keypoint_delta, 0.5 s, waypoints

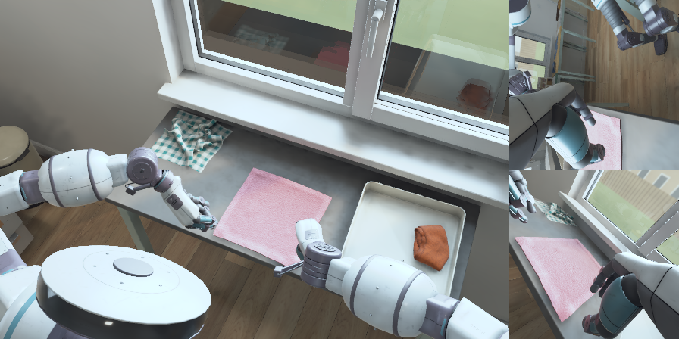R 89 1234 653, 4 99 15, -3 -15 99, 46, tips 21 25 153, 30 91 154, 6 92 154. L -186 1225 771, 53 77 36, -44 -11 89, 23, tips 21 -28 153, 22 -88 154, 9 -54 92. Base. Camera 1315, -3 80 60, 100 4 0

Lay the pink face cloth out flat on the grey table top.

R510493504498498480500505490t500500500i500499500m500500500 L516480502438527498467521508t500500500i500499500m500500500 B500500500
